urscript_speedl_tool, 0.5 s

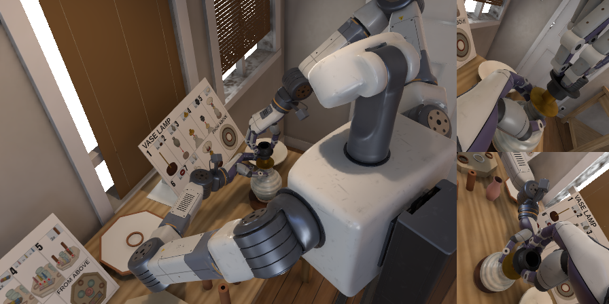R 37 818 907, 0 100 1, -98 0 -20, 31, tips 14 23 124, 24 69 125, 6 69 124, -10 43 56, -22 42 50. L 34 909 908, 95 31 -3, -3 0 -100, 36, tips 15 -20 124, 24 -69 125, 6 -73 125, -10 -43 56, -22 -42 51. Base. Camera 1066, -6 67 74, 100 9 0

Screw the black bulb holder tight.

speedl(in_tool([0.001, 0.000, 0.001, 0.01, 0.01, 0.74]), a=5) # right
rq_move(211) # right
set_thumb([0.000, 0.000, 0.000]) # right
set_index([0.000, 0.000, 0.000]) # right
set_middle([0.000, 0.000, 0.000]) # right
set_ring([0.000, 0.000, 0.000]) # right
set_little([0.000, 0.000, 0.000]) # right
speedl(in_tool([0.000, 0.000, 0.000, 0.00, 0.00, 0.00]), a=5) # left
rq_move(200) # left
set_thumb([0.000, 0.000, 0.000]) # left
set_index([0.000, 0.000, 0.000]) # left
set_middle([0.000, 0.000, 0.000]) # left
set_ring([0.000, 0.000, 0.000]) # left
set_little([0.000, 0.000, 0.000]) # left
set_base([0.000, 0.000, 0.000])
